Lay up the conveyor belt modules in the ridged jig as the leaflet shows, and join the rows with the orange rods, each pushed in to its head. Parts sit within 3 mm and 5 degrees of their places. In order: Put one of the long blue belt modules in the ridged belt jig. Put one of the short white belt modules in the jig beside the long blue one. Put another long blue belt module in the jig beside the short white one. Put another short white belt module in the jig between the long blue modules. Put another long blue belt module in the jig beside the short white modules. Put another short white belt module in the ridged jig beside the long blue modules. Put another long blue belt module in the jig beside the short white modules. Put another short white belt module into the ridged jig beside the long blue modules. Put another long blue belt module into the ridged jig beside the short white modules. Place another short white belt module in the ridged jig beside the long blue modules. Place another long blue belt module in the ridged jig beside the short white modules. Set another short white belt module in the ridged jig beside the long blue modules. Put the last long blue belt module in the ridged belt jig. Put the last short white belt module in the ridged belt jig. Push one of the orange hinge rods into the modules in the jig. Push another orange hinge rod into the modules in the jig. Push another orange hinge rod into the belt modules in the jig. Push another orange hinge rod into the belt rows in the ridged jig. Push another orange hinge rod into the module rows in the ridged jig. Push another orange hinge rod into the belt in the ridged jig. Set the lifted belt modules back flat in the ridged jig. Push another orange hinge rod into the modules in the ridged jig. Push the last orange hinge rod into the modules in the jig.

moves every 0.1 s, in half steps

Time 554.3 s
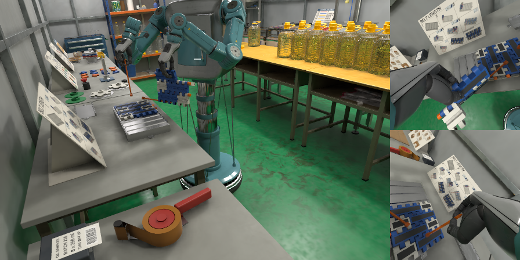C526 R401566586496600492442491419000t518536606i519553608m507545562e399564661 L459570548509596526563474573011t516467624i520441626m504441624e535559561

B528475422
B527476424
B525476427
Lt505468486m500506498 B524477431
B523480435
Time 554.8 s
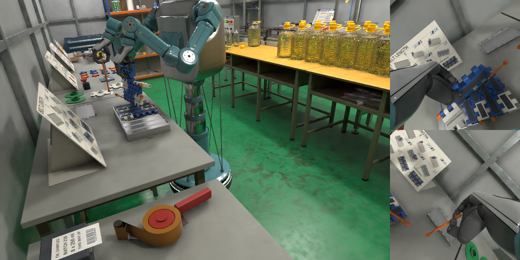C526 R364566615494600493422491439000t518536606i519553608m507545562e384564689 L409570563516596523581474553011t515467624i520441626m504441625e484559554

B521482441
B519483447
B517485453
B515488460
B512490468
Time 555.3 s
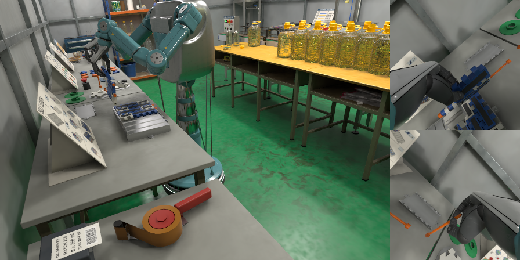C526 R346566640493600494412491454000t518536606i519553608m507545562e378564710 L380570580520596519589474537011t515467624i520442626m503441625e450559557

B509493476
B506495484
B503498492
hold
hold
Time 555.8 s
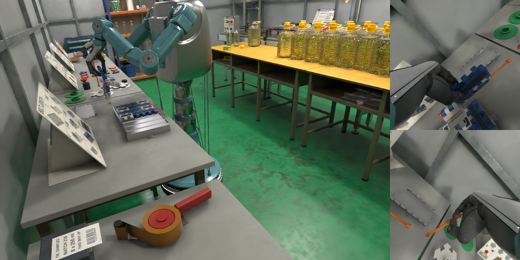C526 R342566645493600495410491458000t518536606i519553608m507545562e377564715 L374570584521596518591474533011t515467624i520442626m503441625e441559559

hold
hold
L500498500
L500498500
hold
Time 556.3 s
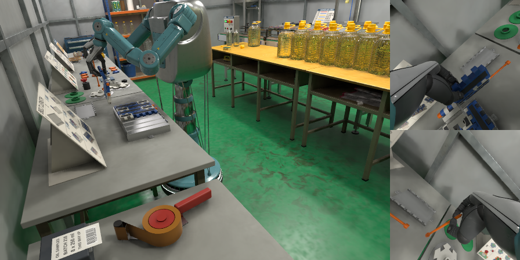C526 R342566645493600495410491458000t518536606i519553608m507545562e377564715 L374570584521596518591474533011t515467624i520442626m503441625e441559559

hold
hold
hold
hold
hold
